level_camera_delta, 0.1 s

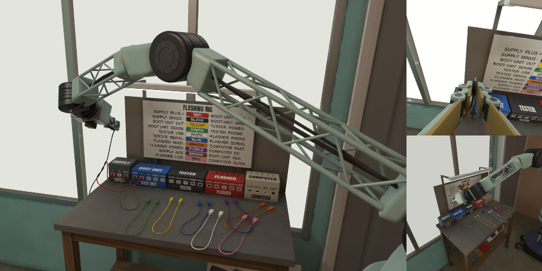R -382 358 1311, 16 50 85, 98 1 -19, 11. Camera 694, 1 28 96, 100 -4 0

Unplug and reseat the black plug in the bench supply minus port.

R500500500500500500489
